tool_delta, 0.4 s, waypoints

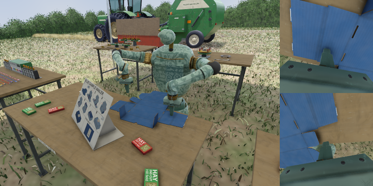R -123 550 1232, 9 99 -6, -86 11 50, 0. L 200 608 952, 0 100 0, -89 0 46, 0. Base. Camera 623, -2 42 91, 100 4 0

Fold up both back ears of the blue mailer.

R520488534500500500501 L499502508500499500500 B500500500
